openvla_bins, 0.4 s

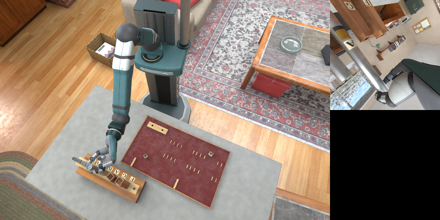R -288 223 781, -77 47 -44, 63 69 -36, 10, tips 16 30 124, 16 65 125, 7 45 62. Base. Camera 1154, -5 -45 -89

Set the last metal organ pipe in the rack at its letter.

129 129 132 128 128 128 0 128 128 128 128 128 128 128 128 128 128 128 128
